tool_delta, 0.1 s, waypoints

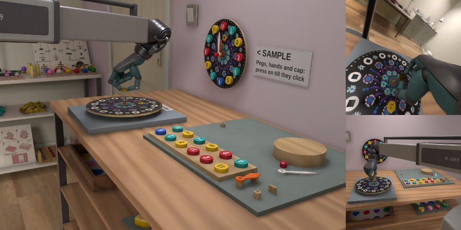R -158 262 1197, 0 100 -1, -100 0 -4, 4, tips 18 30 104, 18 65 105, 7 33 70, -8 29 64, -17 31 57. Base. Camera 350, 1 27 96, 100 -2 0

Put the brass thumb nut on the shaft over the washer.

R502500508499500501497t501510495i501491496m500499501r500500499l501500501 B500500500
